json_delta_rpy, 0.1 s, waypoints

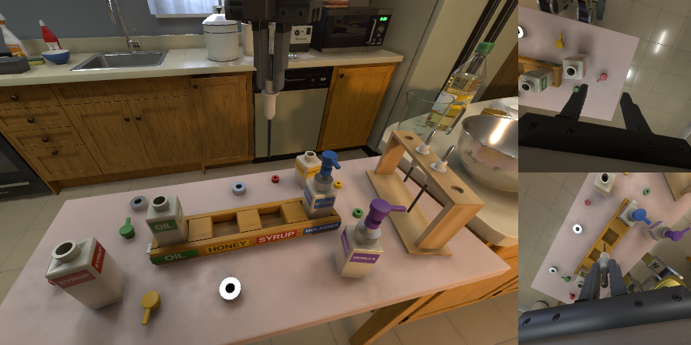R 445 -103 324, 0 -1 -100, -65 -76 1, 15. L 329 301 254, 0 0 -100, -1 100 0, 54. Base. Camera 123 -18 425, 75 -16 -64, -21 -98 0

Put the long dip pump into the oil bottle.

{"right": {"position": {"x": -8.0, "y": 53.7, "z": -2.0}, "rotation": {"roll": 0.2, "pitch": -0.1, "yaw": 0.3}, "grip": 0.11}, "left": {"position": {"x": 0.0, "y": 0.0, "z": 0.2}, "rotation": {"roll": 0.1, "pitch": 0.2, "yaw": -0.4}}}
